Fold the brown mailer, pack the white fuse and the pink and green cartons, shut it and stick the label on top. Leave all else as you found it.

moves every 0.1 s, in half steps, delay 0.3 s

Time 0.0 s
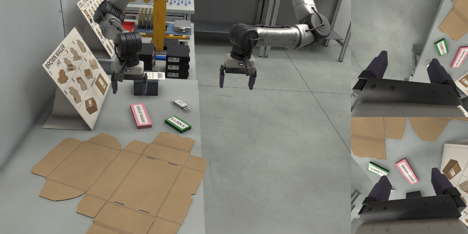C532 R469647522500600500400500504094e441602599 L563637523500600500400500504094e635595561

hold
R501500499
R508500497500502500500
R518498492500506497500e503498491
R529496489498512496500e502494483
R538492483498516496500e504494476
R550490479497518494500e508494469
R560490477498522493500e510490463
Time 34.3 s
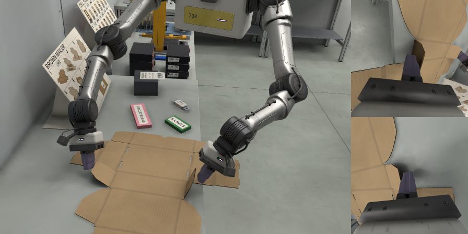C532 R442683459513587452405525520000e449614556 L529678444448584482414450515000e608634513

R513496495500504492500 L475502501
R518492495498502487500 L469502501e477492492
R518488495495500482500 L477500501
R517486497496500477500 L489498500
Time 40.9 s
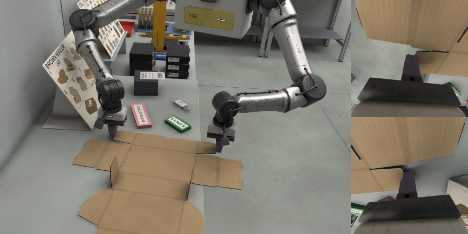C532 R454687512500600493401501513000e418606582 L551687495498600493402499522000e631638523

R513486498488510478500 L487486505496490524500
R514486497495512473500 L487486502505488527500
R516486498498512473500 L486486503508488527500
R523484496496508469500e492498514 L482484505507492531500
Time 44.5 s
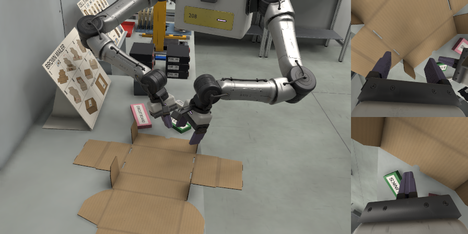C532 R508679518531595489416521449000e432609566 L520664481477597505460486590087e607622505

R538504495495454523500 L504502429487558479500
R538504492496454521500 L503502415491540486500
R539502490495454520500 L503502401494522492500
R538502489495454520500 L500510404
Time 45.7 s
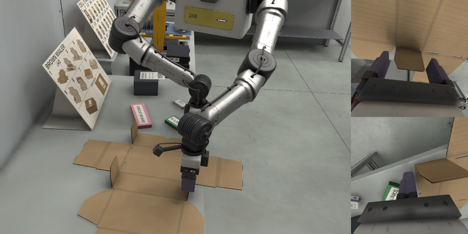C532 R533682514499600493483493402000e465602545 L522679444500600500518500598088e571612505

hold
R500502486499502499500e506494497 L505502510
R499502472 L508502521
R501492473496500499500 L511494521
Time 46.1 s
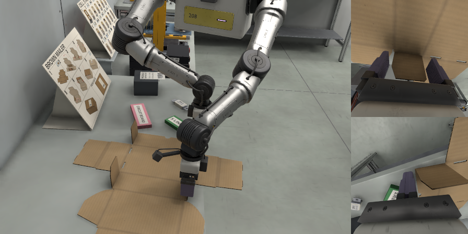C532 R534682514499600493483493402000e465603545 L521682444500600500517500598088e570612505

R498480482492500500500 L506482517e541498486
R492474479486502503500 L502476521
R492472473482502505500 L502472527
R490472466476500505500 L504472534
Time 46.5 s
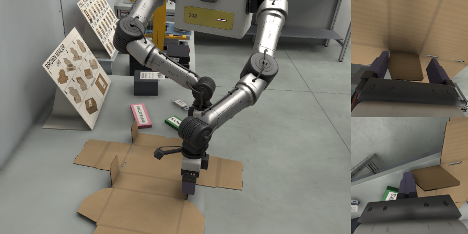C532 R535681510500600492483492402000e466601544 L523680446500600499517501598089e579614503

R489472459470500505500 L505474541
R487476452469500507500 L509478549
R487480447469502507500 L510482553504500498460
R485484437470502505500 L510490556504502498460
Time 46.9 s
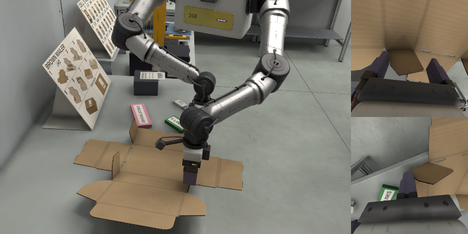C532 R533675505497598478483478404000e465596543 L523674451500600498517502598089e589613501

R485488431470502505500e510490495 L509498555504500498460
R487492438473500505500 L507504542
R489496451475500506500 L504510525506500500460
R492502465476500505500 L502512513506502500468
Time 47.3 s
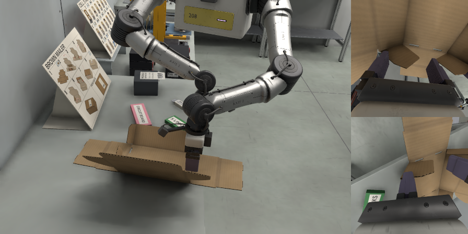C532 R531670493493591458483458411000e467594542 L525670461500600498518502598086e598614501

R494506475479500505500 L500512508
R495506482483500503500 L500512506
R497506486484500502500 L500512506
L500510506
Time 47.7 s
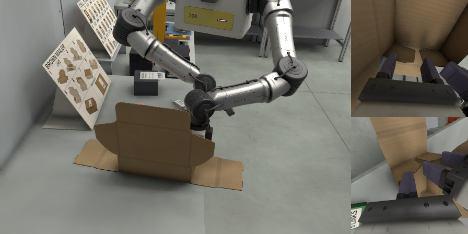C532 R529669484490582443485443420000e468595542 L526671465500600499518501598050e599615501

R499504507497500500540
R506490547506502500540
R511478587511502500540e476478502 L500510503
R501474592517500497540e470468502
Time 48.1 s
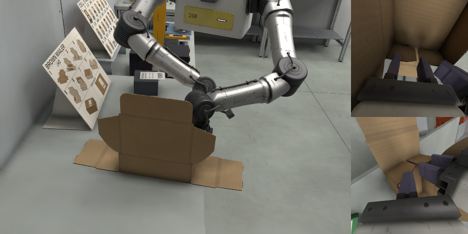C532 R529670482490577437486436425000e468596542 L526671466500600499518501598040e599616501

R481478570521500495540e456468508
R440480540528500496540e433466519
R406484521534500496540
R386484511537500493540
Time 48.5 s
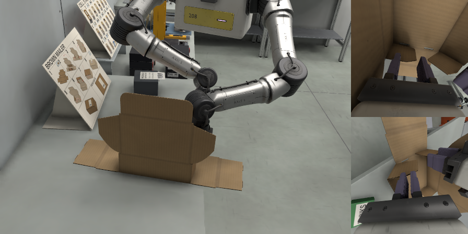C532 R530665497491582443485443420018e462590543 L526671466500600499518501598040e599616501

R379486509541500492540
R379492509541500492538
R379498509539500493500
R379504509539500493500
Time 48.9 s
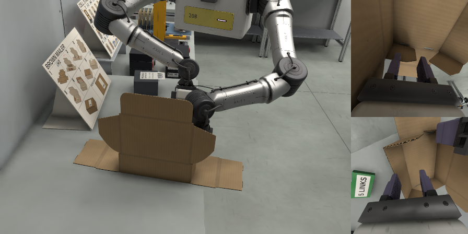C532 R510662501494593464483464408054e444583550 L526671466500600499518501598040e599616501

R383510508537500493500e456498535
R405524507524500495500
R436534503
R469544504
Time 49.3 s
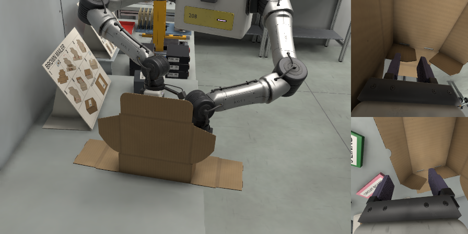C532 R485662502499600493482493402088e431582559 L526671466500600499518501598040e599616501

R487542502
R499526501
R500508500
hold
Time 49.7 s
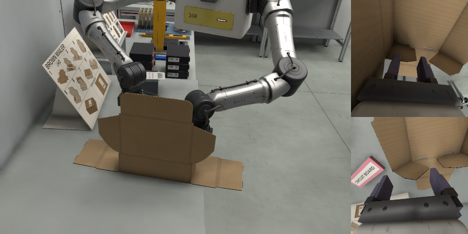C532 R473669503501600500482500402088e429586562 L526671466500600499518501598040e599616501

hold
R498500484501500501492
R496498463
R493496446
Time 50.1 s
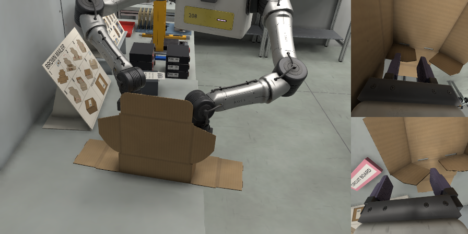C532 R473671503501600499482499402088e429587561 L526671466500600499518501598040e599616501

R488494440
R487502438e540510469
R488514442
R492520456
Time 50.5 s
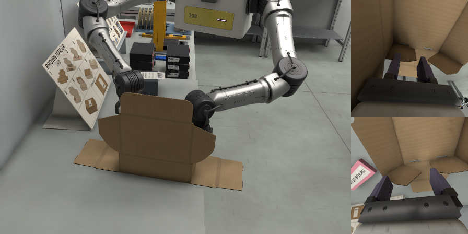C532 R471669493501600501482501402080e435589557 L526671466500600499518501598040e599615501

R495522473 L503506508501498499460
R497518489 L519482523
L539460540503492500500
L560462526501470501500e571488501
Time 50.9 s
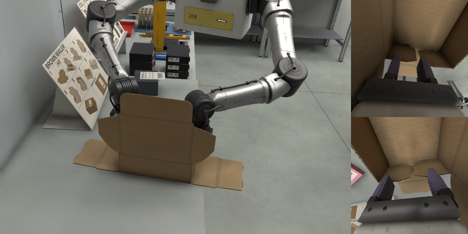C532 R470671483501600501482501402079e442592552 L526671466500600499517501598041e600616501

L571484509501448501500e567496505
L575500496503436500500e565502512
L576508489501434499500
L576512486500434500500
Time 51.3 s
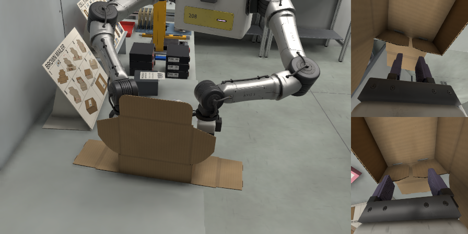C532 R469671482500600500482500402079e443592552 L537665471500600499497501600024e613614502

L575512488500434500500
L576512489500434500500
L575512488500434500500
L573516486500434500500
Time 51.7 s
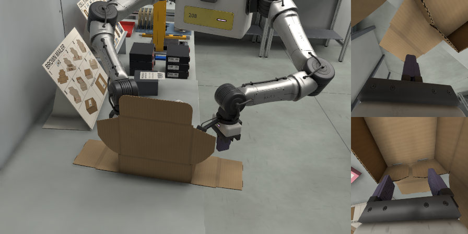C532 R469671482500600499482499402080e443592552 L552667468500600500451500587000e625616505

L569522485500434500500
L553540487500436500500
L534556488500440500500
L514558491500456500500e493520507
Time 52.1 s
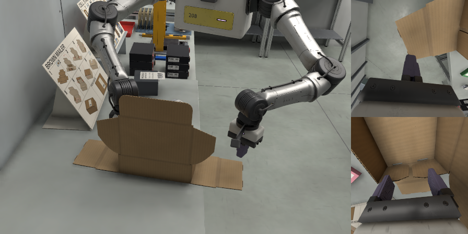C532 R469671482500600499482499402080e443592552 L568670465500600500416500554000e636617510

L505548494500476500500
L500526497
L501510501500498500500
hold
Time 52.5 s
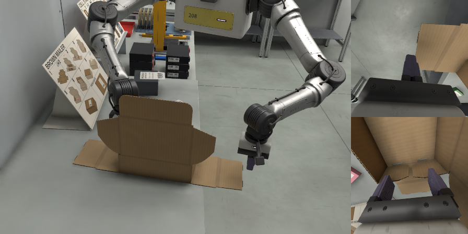C532 R469671482500600499482499402080e443592552 L572681462500600500403500524000e636621512

hold
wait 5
L503518503
L504534504
L502544507
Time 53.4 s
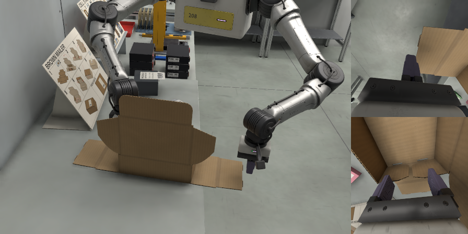C532 R469671482500600499482499402080e443592552 L572682462500600500403500524000e635622512

L499538504500498500500
L490524505
L483510506
L485500505
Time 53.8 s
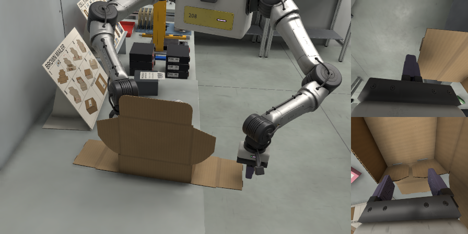C532 R469671482500600499482499402080e443592552 L572690463500600500403500523000e634625514

L492494503
L494482503
L494472503499502501500
L493472504486500509500
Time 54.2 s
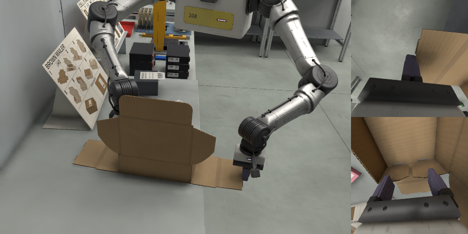C532 R469671482500600499482499402080e443592552 L570691463500600500403500522000e632626513

L492476503474500516500
L493480504470500521500
L492480506471498522500
L490478507482494522500
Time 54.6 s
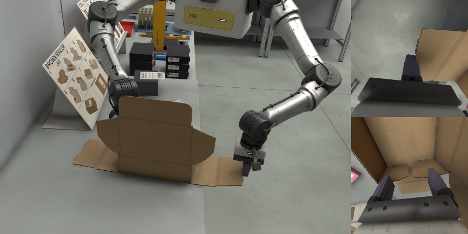C532 R469671482500600499482499402080e443592552 L569686463497600493402498522000e634624514

L489476506498490523500
L487474505505486524500
L487474505508486524500e517492505
L486476506506492525500
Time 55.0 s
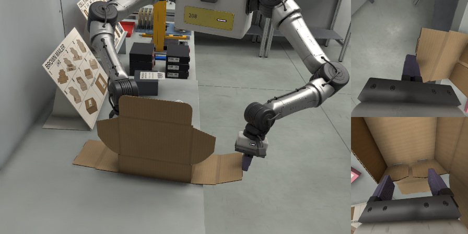C532 R469671482500600499482499402080e443592552 L567680464481596477403485519000e644624519

L483476506505498530500
L480478506505500532500
L478476506505502530500
L468468508502506518500
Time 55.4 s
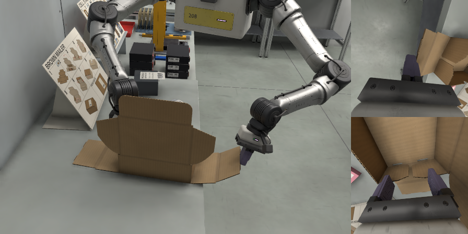C532 R469671482500600499482499402080e443592552 L564675465465591480407466511000e647623520

L455462510497510506500
L449466510502510489500
L455474510512510476500
L459478508516510468500
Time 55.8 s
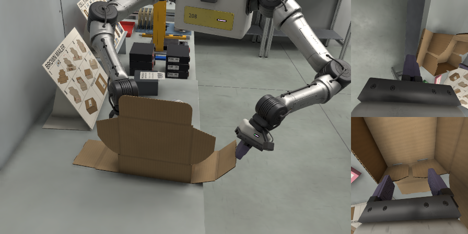C532 R469671482500600499482499402080e443592552 L557668466451586483413453514000e647623520

L462482508516508466540
L461484510514506464540
L461482510513504463540
L458482510507502463540
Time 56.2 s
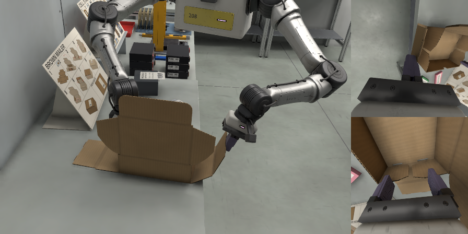C532 R469671482500600499482499402080e443592552 L550663467466594493407467517000e638622514

L456482508502502466540
L454484508499500475540
L449488510498500484540
L448494511498500490540
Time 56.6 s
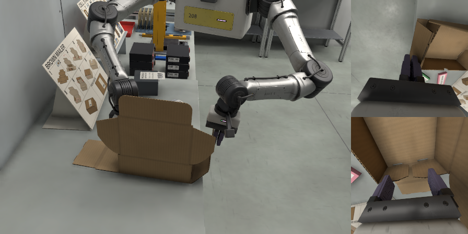C532 R469671482500600499482499402080e443592552 L540658469493600501402493518013e617617504

L451500511498500496540e452494493
L461514510500500500540
L473526508500500500540
L485534505500500500532
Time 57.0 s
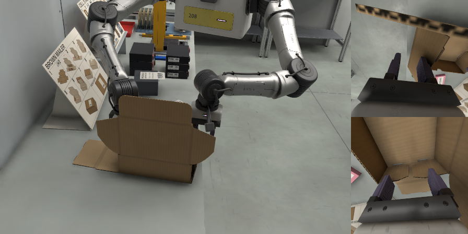C532 R469671482500600499482499402080e443592552 L529656471500600500402500518049e605616502

L490538505
L497542503
L499546504
L506550503
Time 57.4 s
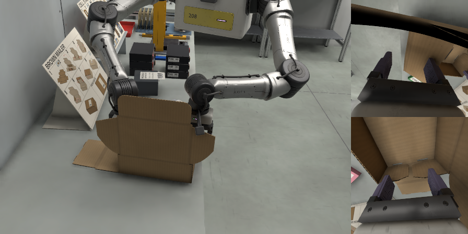C532 R469671482500600499482499402080e443592552 L525661471500600500402500518080e602617502

L510550501
L516546501
L518544501
L513552501
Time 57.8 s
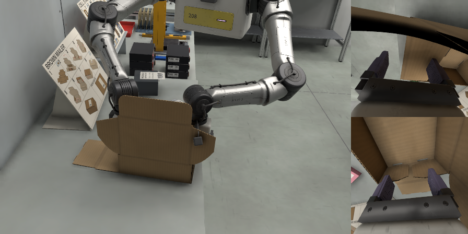C532 R469671482500600499482499402080e443592552 L525671471500600500402500518090e600621504

L503554503
L499536504
L500514503
hold
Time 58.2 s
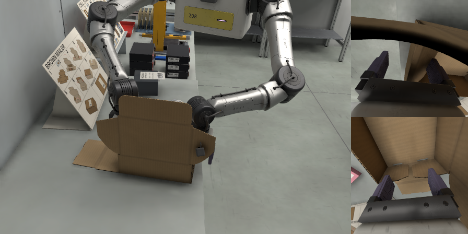C532 R469671482500600499482499402080e443592552 L527682471499600500402499518090e600626507

L504502501499500499460
L504502501499500499460
L504502501501500499460
hold
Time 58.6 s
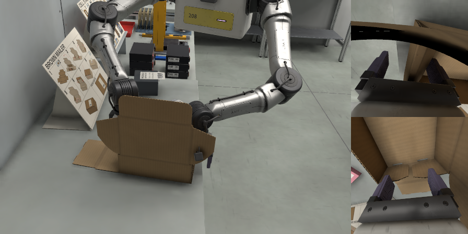C532 R469671482500600499482499402080e443592552 L527683471500600500402500518090e600627507

hold
L501500501499500499460
L503500503499500499460
L503502503500500500460
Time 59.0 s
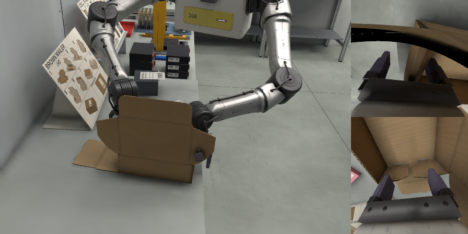C532 R469671482500600499482499402080e443592552 L527683471500600500402500518075e600627507

L504502501500500500460
L504502501500500500460
L504500501500500500460
L507502501501500499465
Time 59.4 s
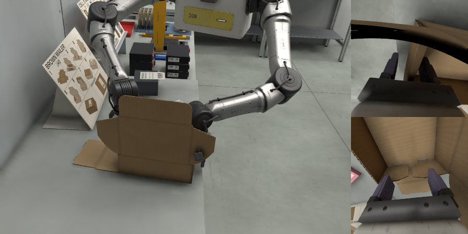C532 R469671482500600499482499402080e443592552 L527683471500600500402500518043e600627507

hold
L507504501
hold
hold
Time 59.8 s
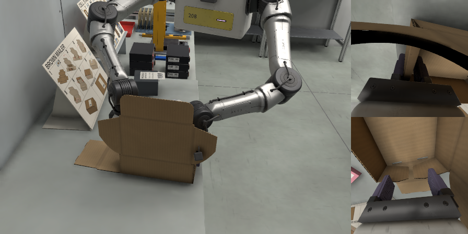C532 R469671482500600500482500402080e443592552 L527683471499600500402499518018e600627507

hold
L497516506500500500497
L497526506
L497534506
